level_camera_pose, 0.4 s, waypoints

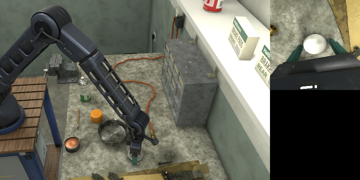R 33 1013 691, 0 100 0, -13 0 -99, 93. Camera 1028, 2 66 75, 100 -3 0
R508753423500600500487500401093

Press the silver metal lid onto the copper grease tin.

R508753423500600500487500401053
